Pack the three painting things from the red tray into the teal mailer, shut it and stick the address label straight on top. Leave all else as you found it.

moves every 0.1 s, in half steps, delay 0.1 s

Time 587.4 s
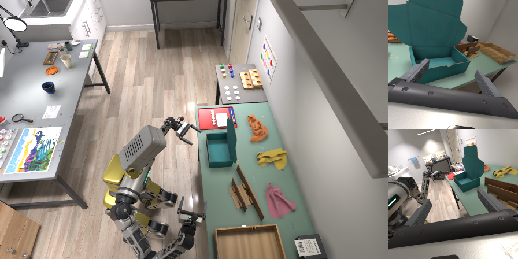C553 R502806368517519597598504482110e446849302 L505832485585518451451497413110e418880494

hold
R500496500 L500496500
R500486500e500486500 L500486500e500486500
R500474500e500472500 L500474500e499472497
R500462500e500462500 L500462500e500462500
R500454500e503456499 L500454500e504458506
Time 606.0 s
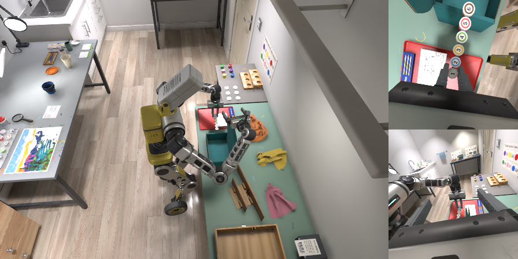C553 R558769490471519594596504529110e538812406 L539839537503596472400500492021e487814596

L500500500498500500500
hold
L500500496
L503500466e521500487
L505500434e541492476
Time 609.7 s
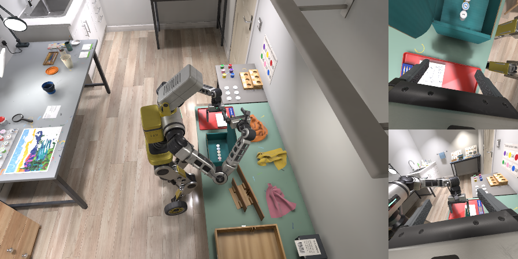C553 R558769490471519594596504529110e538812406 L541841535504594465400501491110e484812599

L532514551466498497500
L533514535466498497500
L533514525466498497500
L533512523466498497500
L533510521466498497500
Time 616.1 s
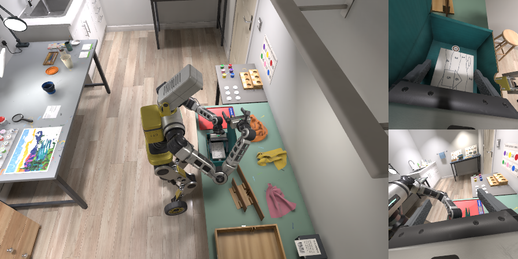C553 R558769490471519594596504529110e538812406 L543857472505565424400499492102e492834567

hold
L500468508
L499434516500500500497
L499418532
L496420552500500500486
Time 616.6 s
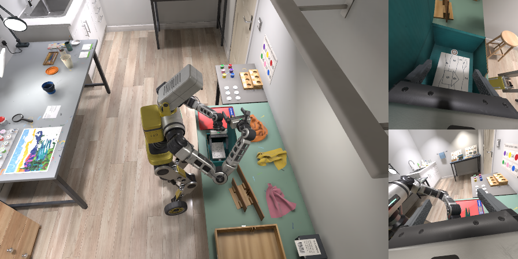C553 R558769490471519594596504529110e538812406 L543846476506565424400500492099e495831571

L495446578
L494476598500500500487
L492492606
L491498608500500502487
L497502608e448482556
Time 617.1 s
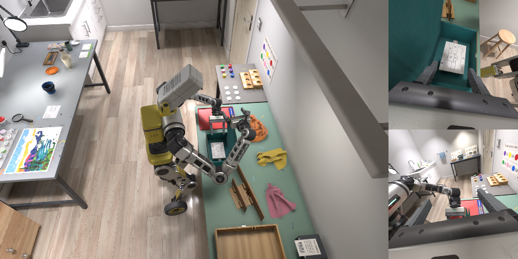C553 R558769490471519594596504529110e538812406 L541838502506565424400500492059e485824589

L505504608500502500495e454482546
L520508605
L536510600
L552514594
L562516587
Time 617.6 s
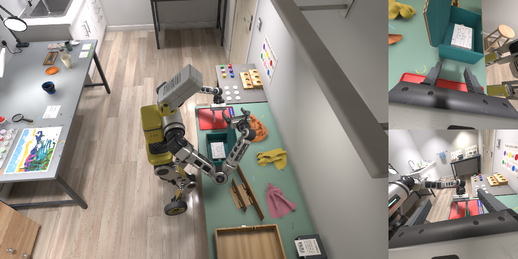C553 R557769490471519594596504529110e538812406 L548840531506565424400500492054e479819597

L567518583
L569518581
L571518581
L569518581
L561516571
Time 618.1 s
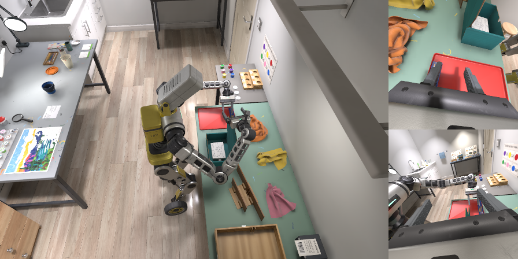C553 R558769490471519594596504529110e538812406 L567844554505564424400499493054e492813593

L550512556
L529508531
L508504508502500500500
L500502500
hold
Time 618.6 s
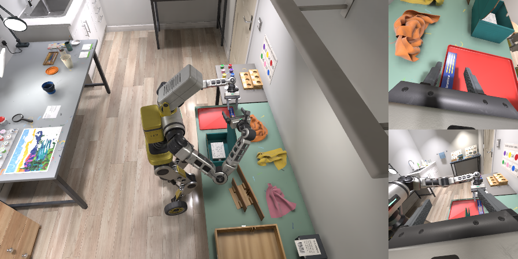C553 R557769490471519594596504529110e538812406 L574846562505564424400500493054e500809589

L502506498
L504526492
L507546486500498500500
L505548488
L502540492
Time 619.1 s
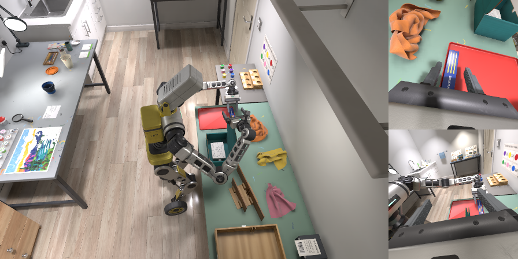C553 R558769490471519594596504529110e538812406 L575854560506565424400499492054e501811586

L500534498
L498528500
L488516499
L474506499
L468500499
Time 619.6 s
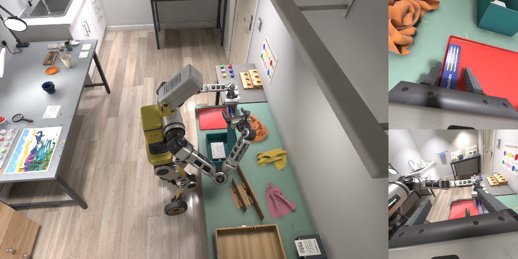C553 R558769490471519594596504529110e538812406 L572860559506565424400500492054e499814587

L470498497
L484498497
L494500500
hold
hold
L510506500500500500490
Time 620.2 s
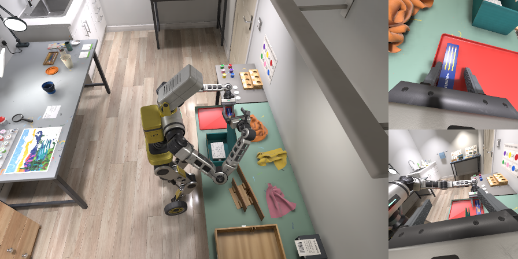C553 R558769490471519594596504529110e538812406 L568860559506565424400500492054e494816590

L516512501500500500460
L512510499500500500460
L502506500500500500490
L500506500500500500490
L500506500500500500490
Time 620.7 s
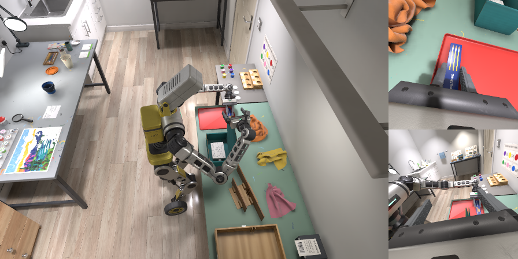C553 R557769490471519594596504529110e538812406 L570861559506565424400500492031e497815588

hold
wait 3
L500480500
L498450498
L489430488
L473428473
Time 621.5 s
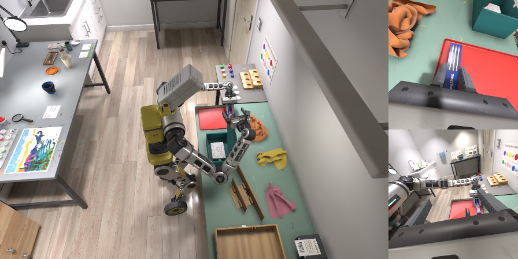C553 R558769490471519594596504529110e538812406 L569852558506565424400500492031e494814591

L454448454
L439470439e445522522
L433478431
L433480429
L433482431
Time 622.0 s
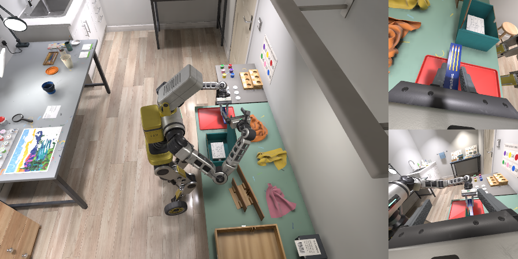C553 R558769490471519594596504529110e538812406 L553842541506565424400500492031e480818598

L435482433
L442484440
L454488452
L475492475
L492498494
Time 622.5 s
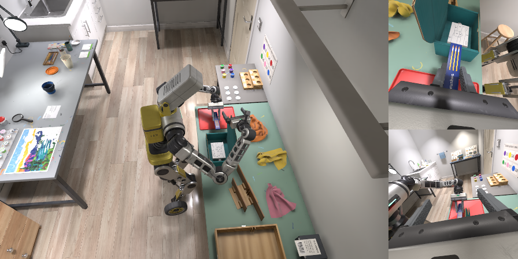C553 R557769490471519594596504529110e538812406 L540838527506565424400500492031e473819600

hold
L500500500
L500500496
L503500470
L506500442
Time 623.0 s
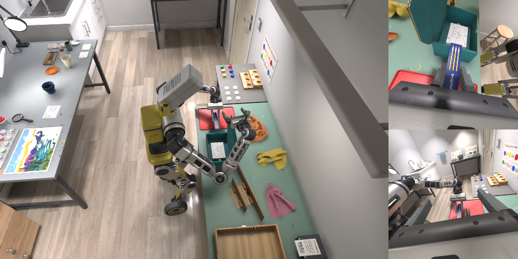C553 R557769490471519594596504529110e538812406 L540838525506564424400500492031e474820599

L507500418
L508500406
L508500400
L508498398
L508500398
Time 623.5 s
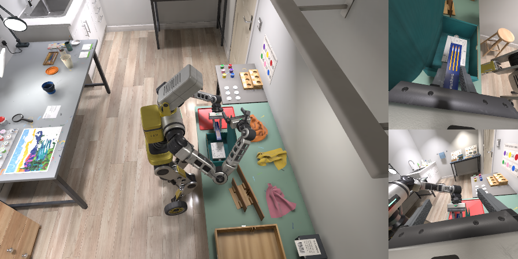C553 R558769490471519594596504529110e538812406 L542838499506565424400500492031e488825586

L508502402
L508512406
L506524416e523520437
L504548448
L501566478
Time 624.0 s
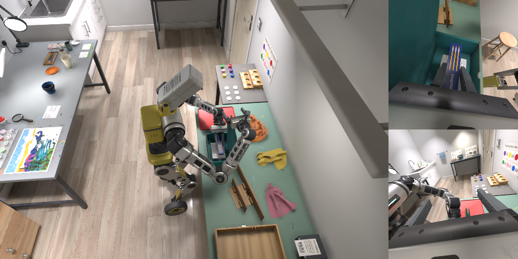C553 R558769490471519594596504529110e538812406 L544844476506565424400500492031e496830570

L500560496
L500542500500498500515
L500524502
hold
hold
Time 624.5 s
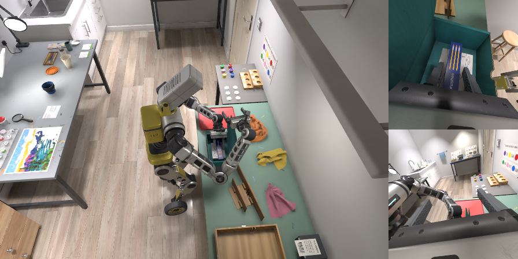C553 R558769490471519594596504529110e538812406 L544854475506565424400500491046e493833569

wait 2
R489506472498502500500 L500470508
R478514441 L499438518
R471518417498504498500 L496426538
R466520406496504498500 L495430562
R464522404496504498500 L492450584
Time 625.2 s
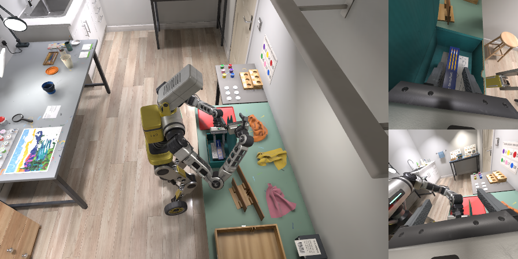C553 R553772476474520594597504526110e527814392 L543841482507565424400500491046e494828576

R464522402496504498500e428514443 L492472598500502500500
R464522402496502500500 L492484604
R464522402496502500500 L494486604498500500503
R464524400496504498500 L500484604496500500500e452482550
R468528401496504498500 L512482601490502500527
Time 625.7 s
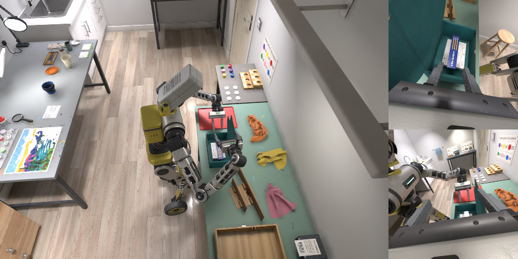C553 R543778449479524595598503521110e507819380 L541834509507564423400500491049e482821594

R482540403496504498500e444516488 L534478590480502499500
R496552410494504498500e437498475 L557476576472500499522
R519566427494504500500e441480465 L580480553468500499500
R540576448494506500500e455468466 L593486528470500497514
R561582473494506498500e477460469 L590492506476500497500
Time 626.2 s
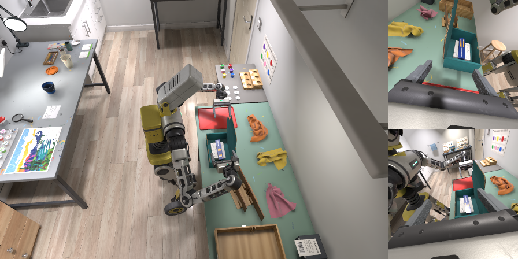C553 R543792425484528595599502516110e492817373 L556828530507545411400500492109e485821592

R570582495494506498500e507468482 L572496495482500499500
R576580509494506498500e530486497 L542500494
R579576517496506498500
R579574519496506498500
R577572519496506498500
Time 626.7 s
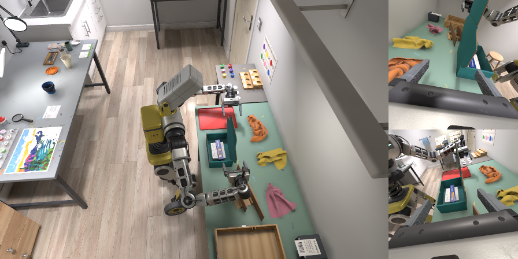C553 R563813426489532594599501511110e500813373 L569827529507535406400500492110e494820586

R569564519496506498500
R555550516
R532528509
hold
hold
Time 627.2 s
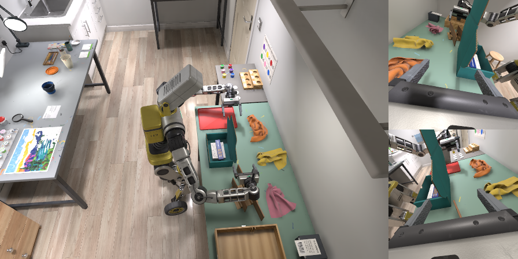C553 R576827429492534594600500509110e509816379 L569827529507535407400500492110e494820586

hold
R499500530498502500500 L503498472
R497500560 L505498440498500500500
R495500578 L505498422
R494500584 L505500418
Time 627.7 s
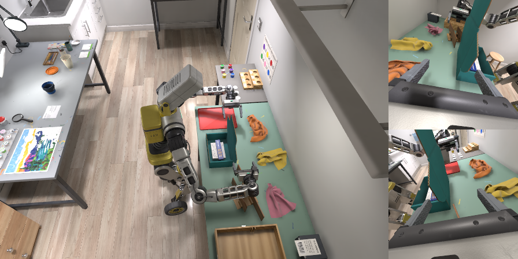C553 R576827438493535593600500508110e509819380 L569827521507534406400500492110e496822582

R495500580 L505500420
R493500568 L501498430
R484500543 L490498456
R473500521 L475500477
R466500511500502500500 L469500487500498498500
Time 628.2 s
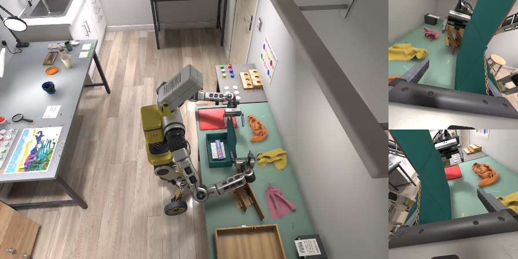C553 R573827455493535593600500508110e508822383 L569826503507534406400500492110e497824578

R461500512500506500500 L465500482500496498500
R459500520500512500500e452510488 L463502472500488500500
R459500530500516500491e446510488 L464502460500482500491
R464502541498518500500e456508490 L470502455500482500500
R474504545498516500486e470508497 L480502449500486500493
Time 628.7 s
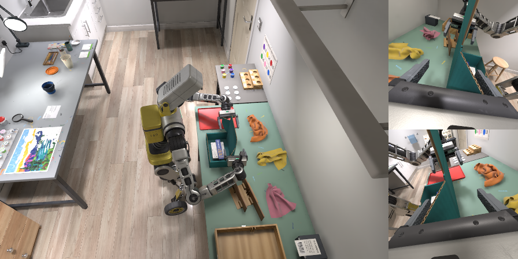C553 R562826460501534594600500499101e496824379 L559826497516534407401500483101e489829581

R482502549 L488502447
R488502548 L494502452
R495500528 L499500470
R498500510 L500500490500498500500
hold
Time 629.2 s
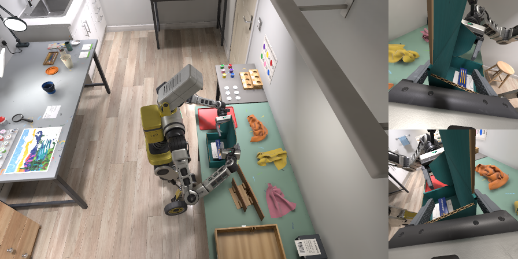C553 R558827470506535594600500494094e496826381 L557826486521534408402500478094e490831577

R500500502500500500460 L498500500500500500460
R500500500500500500460 L500500500502500500460
R500500500500500500460 L500500500502500500460
R500500502500500500490 L500502498502500500490
R500500502498500500490 L500502498500500500490
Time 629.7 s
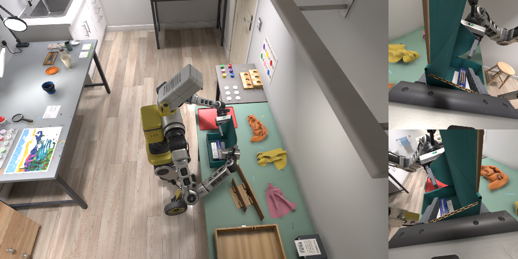C553 R558827470506534594600500493066e496826381 L557826487521533408403500478066e490831577

R500500502498500498490 L500500498500502500490
hold
L500500498502500500500
hold
hold
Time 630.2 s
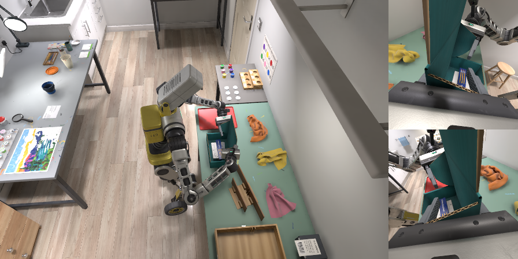C553 R558827470507534594600500493066e496826381 L557826487521533408403500478066e489831577

hold
R490504500501500486500 L490504498503502486500
R480508499501500470500 L480508497503500472500
R474512499502498464500 L474512497504500464500
R476514499502498462500 L476514497504500462500
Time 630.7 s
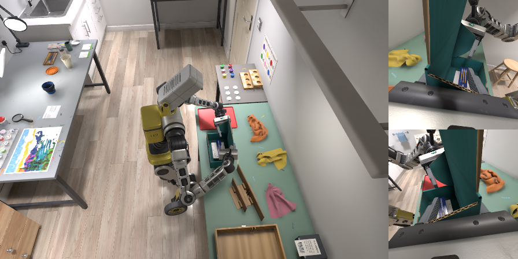C553 R555828470512531594598482493066e488828381 L553828486527530409404518478066e484833579

R478514499502500462500 L478514497504500462500
R478516501502500462500 L478516497504500464500e460520500
R478518501502500462500 L478518497504500462500e458518498
R480520499502500462500 L480520497506500462500e460514500
R482520499500500462500 L482520497506500464500
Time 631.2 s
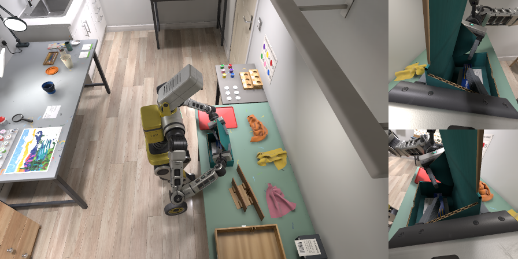C553 R549832469522522595586449492066e473833385 L547832486537522410417551478066e473837580

R484520499499500466500 L486520497505500468500
R490512502499500480500 L492512498503500480500
R496506502498500492500 L496506498
hold
L500502498
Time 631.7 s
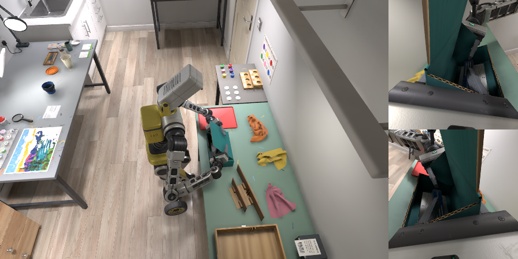C553 R547835469525518595577437492066e467835389 L545834486540517410426564479066e468839580

L500502498502500500510
hold
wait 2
L498500504
L489496526
L478490553
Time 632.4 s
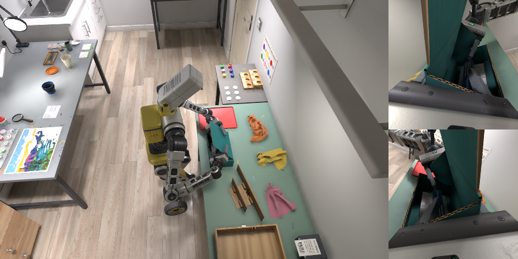C553 R547835469525518595577437492066e467835389 L545834487539517410426564480076e467838582

L469486573
L467480581502500502503
L477472573505500514500
L490462558511502524500
L500458538513502531500
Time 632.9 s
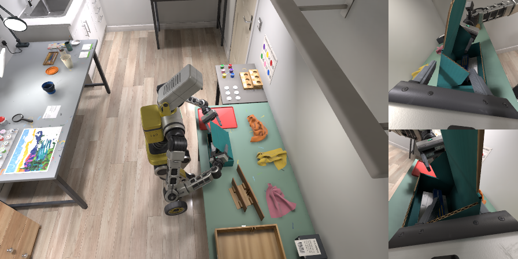C553 R547835469525519595577436492066e467835388 L537828506538523411421559481079e459826597

L507460524515502533504
L509460518515500533500
L509460518515500533500
L507460520515500533500
L507458518513500533505
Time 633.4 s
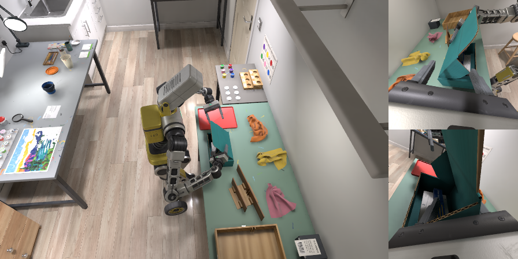C553 R547835469525519595577436492066e467835388 L539817513527546415406534489083e473815602

L509458516513500533500
L510458510515502533500
L511458486515502531500
L514460461513500527500
L515472431507500516500
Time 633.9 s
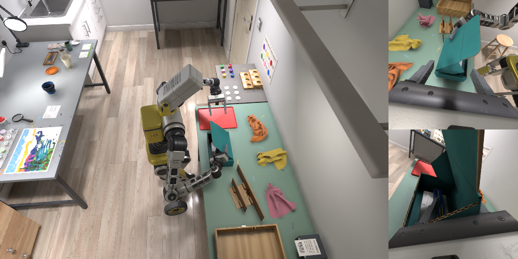C553 R547835469525519595577436492066e467835388 L542805513509562422400505492088e493805598

L514484409502500506503
L512492398
L508498406
L489516435
L467536469
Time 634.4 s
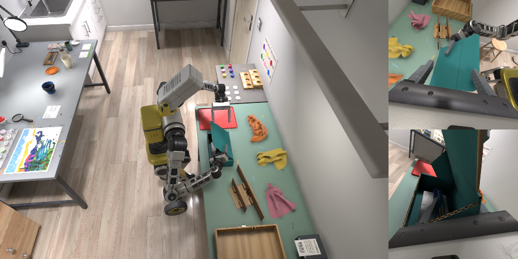C553 R547835469526519595577436492066e467835388 L545802489506564424400499492091e508804583

L462554488
R500498500502500500500 L470564497
L490572500
L508572500
L522562503
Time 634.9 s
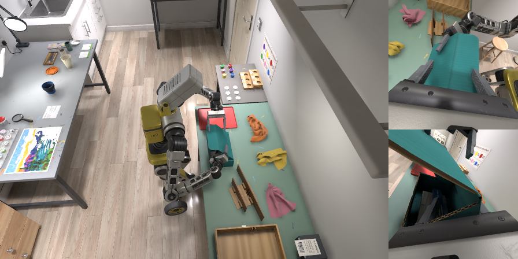C553 R547835469526518595576435492066e467835389 L538817486506563423400499492091e501813585

R500500500 L528550503502500498485
L518530503
L502512502502500498485
L492506502
L490506500
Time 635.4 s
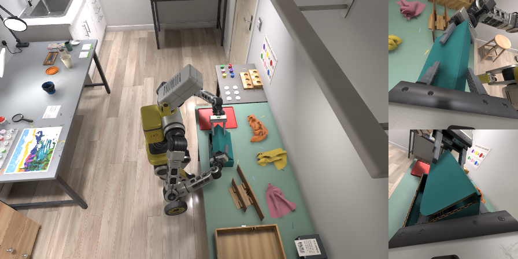C553 R547835469526518595577436492066e467835389 L541825486506564423400499492062e500815585

L492506500500500498500
hold
hold
R502500500498500500510
hold
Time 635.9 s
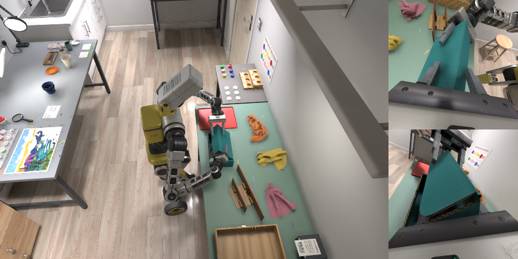C553 R547835469525518595576436492066e467835389 L540826486507564423400500491062e499815585

hold
hold
R498498496500500502500
R493494474
R486490447
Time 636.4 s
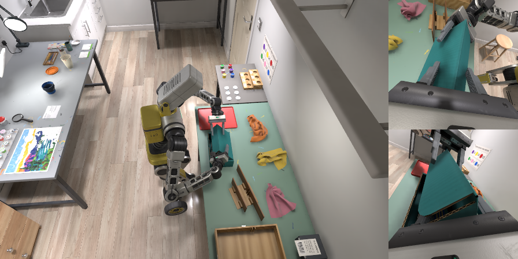C553 R547834468525518595577436492076e466834388 L540826486507564423400501491062e499815585

R479486425
R480484413498500500497
R492480410496504500500
R508474408494506498494 L498506500500500500500
R524468407490508498500 L492516502502500490500
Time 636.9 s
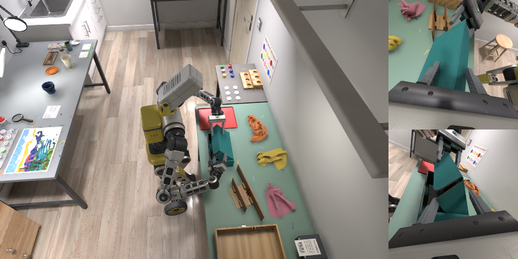C553 R543830446527520594576436492067e457827383 L540826486507564423400501492062e499816585

R534466407486510497495 L486526501503500478500
R538466408484512499500 L484532501501500470500
R540464410484514499494 L486536501501500468500
R540464410484514497500 L488536503503500468500
R542466410482516497494 L488536503503500470500
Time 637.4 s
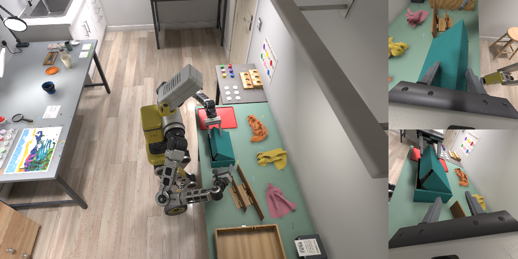C553 R552820420538532587574433493056e463819375 L536832486522561424404525492062e490820589

R544472416478518497500 L490536502501500470500
R541476424474520495496e517466475 L490532502501500476516
R539482438474522495500e509468478 L490518504502502496500
R536490449474524497497 L490502506503504516517
R534494459472524497500 L490498506503504526500
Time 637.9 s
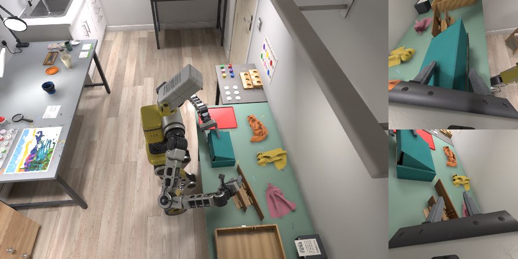C553 R563813400553548570570429495043e467811369 L533839486531557424409540493092e485823591

R529496467472522495497 L488498503501504528500
R527498473472522495500 L486514501501504528500
R525500477474524497497 L486534499501502528500
R525500477474524497500 L490540500499500524500
R525500477472522495500 L494532500499500520500
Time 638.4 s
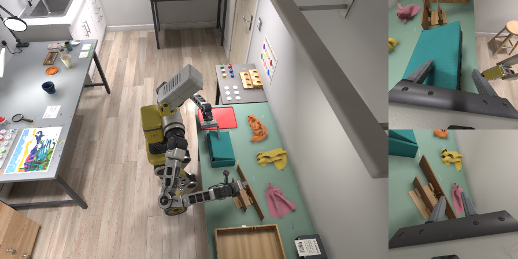C553 R571813391568561542567426498037e468806366 L530842487514563423401516496095e487822590

R525500477472522495500 L498518500501500512500
R523500479474522497495 L498504502
R521500479474522497500 L500474508
R521498481476520497500 L501444514500500502492
R512498489486512497500 L511426530
